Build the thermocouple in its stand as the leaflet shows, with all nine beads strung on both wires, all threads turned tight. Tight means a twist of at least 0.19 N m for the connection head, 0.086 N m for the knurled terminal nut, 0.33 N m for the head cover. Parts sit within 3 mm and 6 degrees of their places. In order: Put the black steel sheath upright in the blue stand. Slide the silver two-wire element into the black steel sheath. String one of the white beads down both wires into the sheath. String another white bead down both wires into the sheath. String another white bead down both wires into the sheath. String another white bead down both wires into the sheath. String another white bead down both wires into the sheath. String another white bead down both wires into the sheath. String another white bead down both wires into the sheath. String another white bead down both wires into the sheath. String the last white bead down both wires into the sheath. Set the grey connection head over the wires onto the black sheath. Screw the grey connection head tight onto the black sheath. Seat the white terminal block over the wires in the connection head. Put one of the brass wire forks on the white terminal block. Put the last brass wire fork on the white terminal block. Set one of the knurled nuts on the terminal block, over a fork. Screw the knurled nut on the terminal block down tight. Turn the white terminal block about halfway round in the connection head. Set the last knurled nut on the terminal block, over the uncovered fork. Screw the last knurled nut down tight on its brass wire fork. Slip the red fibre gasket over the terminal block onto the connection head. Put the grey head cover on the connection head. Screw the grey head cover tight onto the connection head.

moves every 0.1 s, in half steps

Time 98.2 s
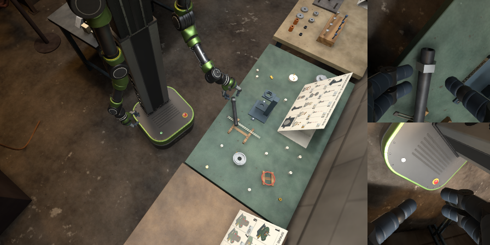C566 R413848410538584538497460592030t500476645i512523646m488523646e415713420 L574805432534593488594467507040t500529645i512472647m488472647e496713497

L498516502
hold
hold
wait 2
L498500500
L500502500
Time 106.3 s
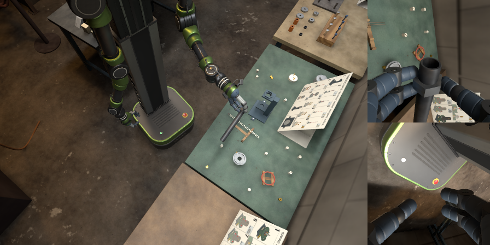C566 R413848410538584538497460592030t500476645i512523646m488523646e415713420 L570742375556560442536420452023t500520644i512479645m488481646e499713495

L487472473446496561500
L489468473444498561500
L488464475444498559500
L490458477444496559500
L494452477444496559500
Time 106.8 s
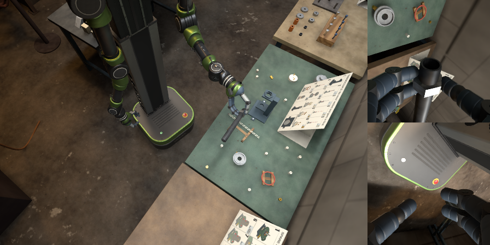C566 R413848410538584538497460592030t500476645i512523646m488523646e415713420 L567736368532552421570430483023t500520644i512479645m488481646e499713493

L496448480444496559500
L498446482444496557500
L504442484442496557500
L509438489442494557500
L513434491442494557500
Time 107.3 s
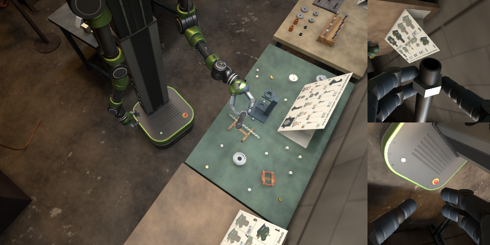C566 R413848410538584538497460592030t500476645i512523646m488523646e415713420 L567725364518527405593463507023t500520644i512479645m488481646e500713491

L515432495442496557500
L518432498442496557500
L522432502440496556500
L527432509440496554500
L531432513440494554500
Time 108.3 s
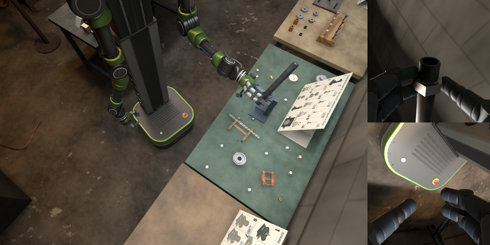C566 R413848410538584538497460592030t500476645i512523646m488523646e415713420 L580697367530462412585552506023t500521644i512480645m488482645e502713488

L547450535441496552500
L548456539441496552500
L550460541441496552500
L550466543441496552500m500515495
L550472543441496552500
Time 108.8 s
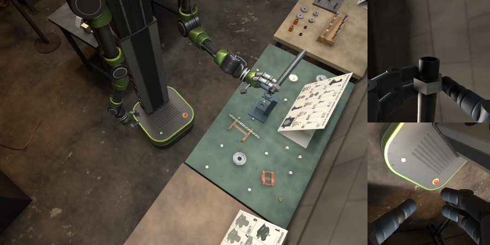C566 R413848410538584538497460592030t500476645i512523646m488523646e415713420 L591688375551444435559578479022t500521645i512481645m488483644e504713486

L550478543441496552500
L548484543443498553500
L546490541443498553500
L542494538443498553500
L541500536443498551500
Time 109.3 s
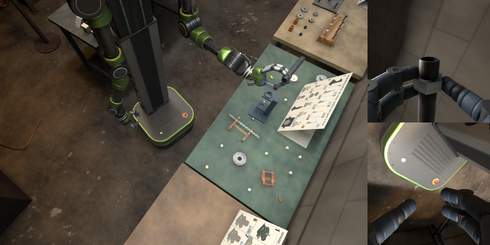C566 R413848410538584538497460592030t500476645i512523646m488523646e415713420 L602685384575447460528579446022t500521645i512481645m488483644e505713485

L535504534445500549500
L524504522460500534500
L511500513
hold
hold
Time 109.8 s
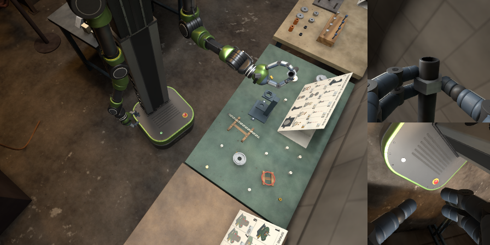C566 R413848410538584538497460592030t500476645i512523646m488523646e415713420 L607686389586457473510567426022t500521645i512481645m488483645e506713484

L498496502502500498500
hold
hold
hold
L507502509482502516500
L517508516463502533500
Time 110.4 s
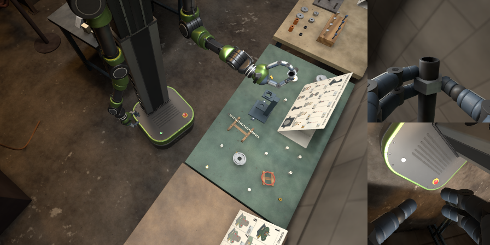C566 R413848410538584538497460592030t500476645i512523646m488523646e415713420 L608687389588460475507564423022t500521645i512481645m488483645e506713484

L520510518449504547500
L517512516445506551500
L509510509443510553500
L500506500441514551500
L487490493441518545500
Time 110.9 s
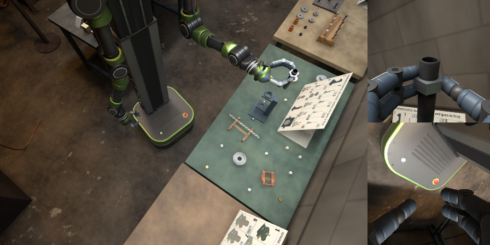C566 R413848410538584538497460592030t500476645i512523646m488523646e415713420 L611690391597484481486531406022t500521645i512481645m488483645e506713484

L477480488446524537500
L475480492453526530500
L482490504463528525500
L500516522478526520500
L518546540492524515500
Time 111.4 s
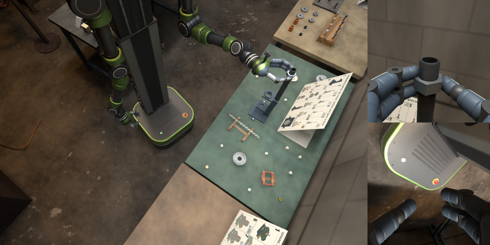C566 R413848410538584538497460592030t500476645i512523646m488523646e415713420 L608690391594500465465495407022t500521644i512481645m488482645e505713487

L531576557503522510500
L537592572509522507500
L534598586510522501500
L529594593508522497500
L519580592503520492500
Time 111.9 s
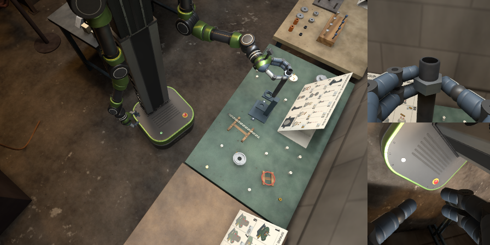C566 R413848410538584538497460592030t500476645i512523646m488523646e415713420 L615708404587505452452499413022t500521644i512481645m488482645e501713491

L512566584497516490500
L504548559495510489500
L500536536
L498522516498502496500
L497514508
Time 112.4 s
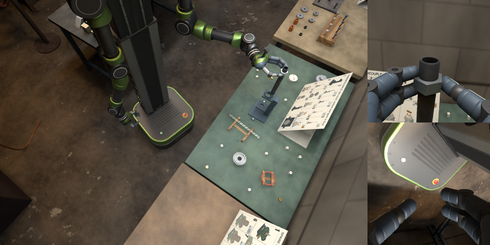C566 R413848410538584538497460592030t500476645i512523646m488523646e415713420 L617719416583500445445500417022t500521644i512481645m488482645e499713491

hold
Lt500478491i500519492m500514495
hold
hold
L498500502502500504500
L498506504505500507500
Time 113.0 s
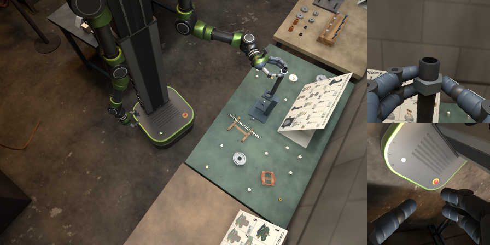C566 R413848410538584538497460592030t500476645i512523646m488523646e415713420 L617720416583500445445500417022t500521644i512481645m488482645e499713491

L498508504507500509500
L498510504507500509500
hold
hold
hold
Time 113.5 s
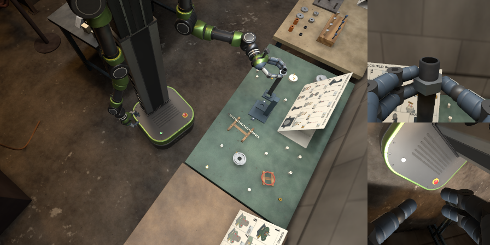C566 R413848410538584538497460592030t500476645i512523646m488523646e415713420 L617722416583507445445501417022t500521644i512481645m488482645e499713491

hold
L498506502500502498500
L496514500
L496518500
L498516502
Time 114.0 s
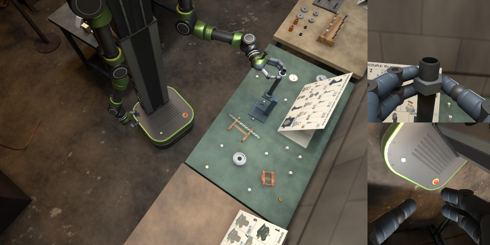C566 R413848410538584538497460592030t500476645i512523646m488523646e415713420 L617724416583507444444501417022t500521644i512481645m488482645e500713491

L498514502500502500500
L498512502500504500500
L498514504500510500500
L500512504500514500500
L500510504500518500500
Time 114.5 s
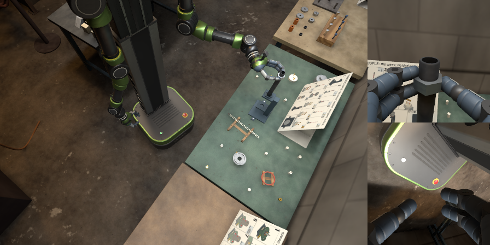C566 R413848410538584538497460592030t500476645i512523646m488523646e415713420 L617727416581506441441502419022t500521644i512481645m488482645e501713491

L500508504500516500500
L500504504500512500500
hold
hold
hold
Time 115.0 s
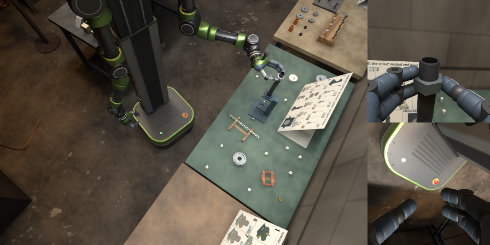C566 R413848410538584538497460592030t500476645i512523646m488523646e415713420 L617729416575507434434501425022t500521644i512481645m488482645e504713490

hold
L496514500500500498500
L496530500502500498500
L494548499
L494558497504500496500
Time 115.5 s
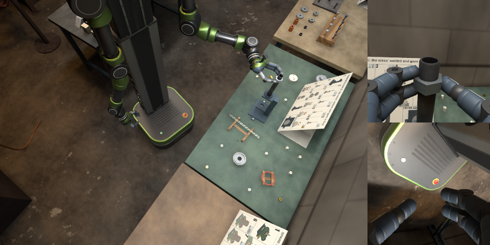C566 R413848410538584538497460592030t500476645i512523646m488523646e415713420 L616734416575507434434502425022t500521644i512481645m488482645e505713490

L494564497504500496500
L494566497504500496500
L494568499504500496500
L494568499504500496500
L496562500504500496500m500513496
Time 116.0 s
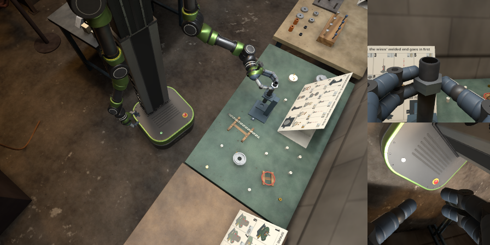C566 R413848410538584538497460592030t500476645i512523646m488523646e415713420 L616750415575507435434507425022t500521644i512481645m488482645e508713489

L498554502504500496500
L498542502
L498532502
L498524502
L498518502
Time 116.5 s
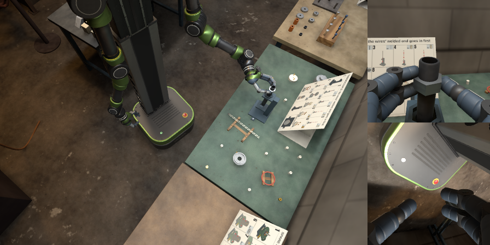C566 R413848410538584538497460592030t500476645i512523646m488523646e415713420 L616758415575507435434509425022t500521644i512481645m488482645e512712487

L498512502
hold
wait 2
L498500502t500483494i500515494m500510497
Lt500494498i500505498m500504499
Lt500501500i500499500m500499500
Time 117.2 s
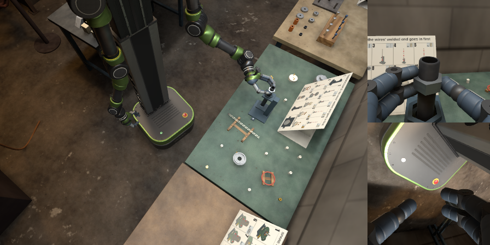C566 R413848410538584538497460592030t500476645i512523646m488523646e415713420 L616759415575507435434509425023t500521645i512480645m488482646e513712487

Lt500502500i500499500m500498500
Lt500503500i500498500m500496500
Lt500504500i500497500m500496500
Lt500513500i500488500m500484500
Li500487501m500483501
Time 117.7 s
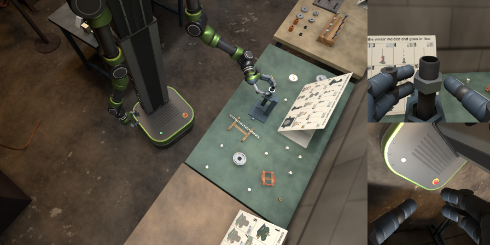C566 R413848410538584538497460592030t500476645i512523646m488523646e415713420 L616760415575507435434509425042t500530645i512471646m488472646e513712487

Lt500508501i500491501m500488501
Lm500496501
hold
Lm500501500
L498496502
L498480502
L498462502500500498500t500497500i500504500m500504500
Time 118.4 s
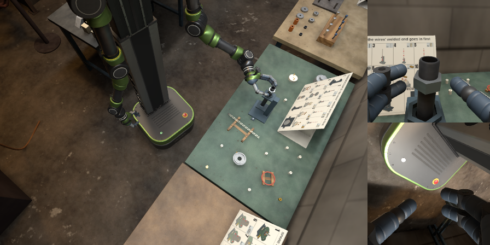C566 R413848410538584538497460592030t500476645i512523646m488523646e415713420 L616759415575507435434509425054t500536646i512465647m488465647e513712487

L500446502505502492500t500494498i500505499m500505499
L498436502512506483500t500497500i500503500m500503500
L500438502524512464500t500493498i500505499m500505499
L500446502537518445500t500501500i500500501m500501500
L502456504547522432500t500501500
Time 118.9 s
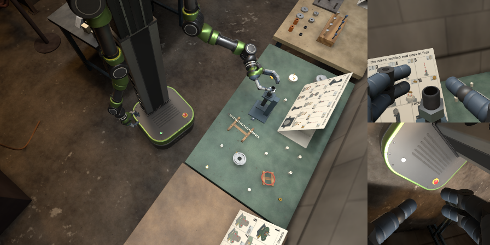C566 R413848410538584538497460592030t500476645i512523646m488523646e415713420 L616747415572502431433529431042t500529644i512470646m488470646e509713489

L502462504551526427500t500503501
L502466504551528427500
L502468502553530429500
L502470502553530431500
L502470502555532431500
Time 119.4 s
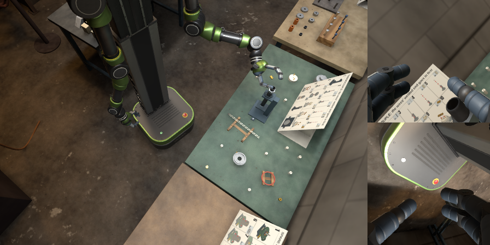C566 R413848410538584538497460592030t500476645i512523646m488523646e415713420 L616741415558496419449576460046t500532645i512469647m488470646e511712488

L504470502557534431500
L504468502561536430500
L504466502565538428500
L504464502571542427500
L504460502578546423500
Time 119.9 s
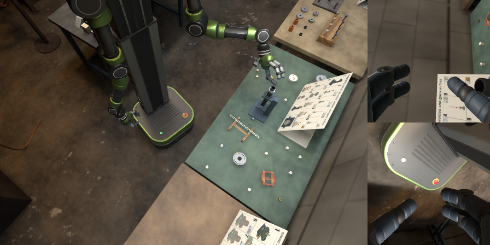C566 R413848410538584538497460592030t500476645i512523646m488523646e415713420 L616735415535510407492599507046t500532645i512469647m488470646e515712487

L504462500584552422500
L506472497592554427500
L509486495597556433500
L509504495604558444500
L507520495609558454500
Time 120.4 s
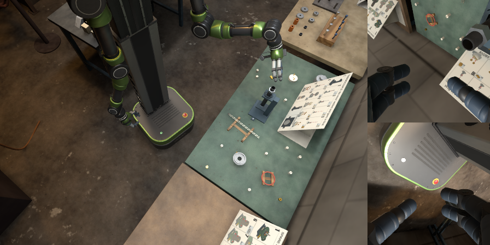C566 R413848410538584538497460592030t500476645i512523646m488523646e415713420 L617731415515560421557560556046t500532645i512469647m488470646e523710482

L505530494614558467500
L501536492615556477500
L501538492612552489500
L499538492603544498500
L499534494576530501500
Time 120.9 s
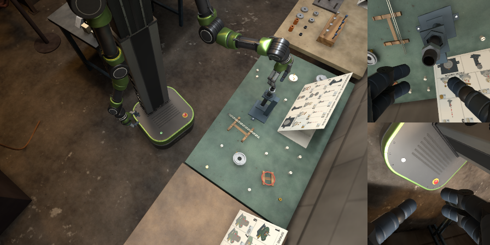C566 R413848410538584538497460592030t500476645i512523646m488523646e415713420 L618740414507598483586503551046t500532645i512469647m488470646e533704466

L498526498548518503500
L498518502524508500500
L498510502510504501500
L498506502504502500500
hold
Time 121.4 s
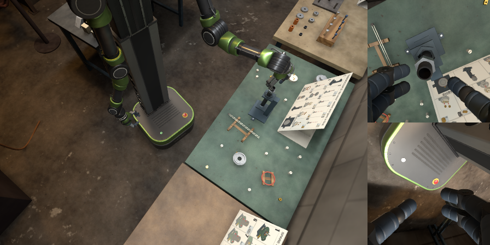C566 R413848410538584538497460592030t500476645i512523646m488523646e415713420 L618744414505600504590493543046t500532645i512469647m488470646e535701461

hold
hold
hold
hold
L498510500
L498522498
